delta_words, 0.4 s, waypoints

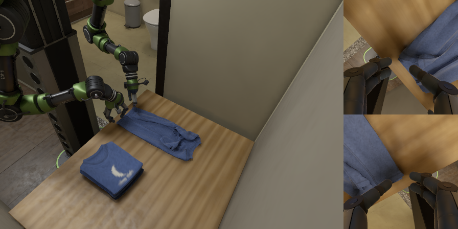R -201 840 739, 1 100 1, -86 1 -51, 31, tips 0 -24 145, 12 24 146, -12 24 146. L -134 840 861, 0 100 -1, 31 -1 -95, 31, tips 0 24 144, 12 -24 146, -12 -24 146. Base. Camera 903, 7 73 68, 100 -9 0

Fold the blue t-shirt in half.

R down 40 away 3 cw 1 tipright 1 open 4t500498501i500502501m500502501 L left 4 down 40 near 2 tipnear 1 ccw 5 open 5t500503501i500498501m500498501 B500500500
